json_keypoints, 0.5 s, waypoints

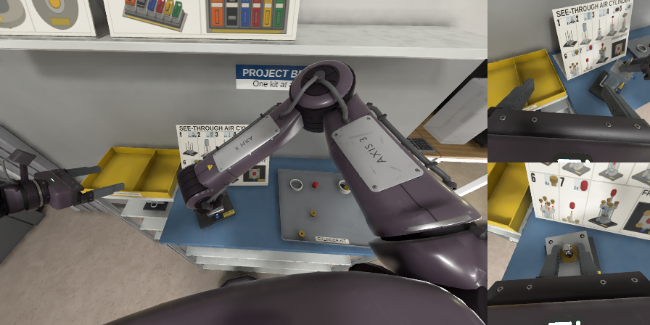R 471 58 174, 62 8 -78, 13 -99 0, 28. L 477 332 309, 61 -54 -57, -67 -75 0, 110. Base. Camera 132 -11 703, 64 -12 -76, -19 -98 0
{"right": {"points": [395.8, 48.7, 267.1, 467.8, 82.0, 174.0, 473.8, 34.8, 173.9]}, "left": {"points": [403.8, 397.0, 377.9, 433.9, 283.1, 308.9, 520.4, 380.1, 309.0]}, "base": [0.0, 0.0, 0.000]}

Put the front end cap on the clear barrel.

{"right": {"points": [396.1, 47.8, 257.9, 469.0, 68.0, 164.2, 471.7, 48.1, 164.1]}, "left": {"points": [403.6, 396.9, 377.9, 433.7, 283.0, 309.0, 520.2, 380.1, 309.1]}}
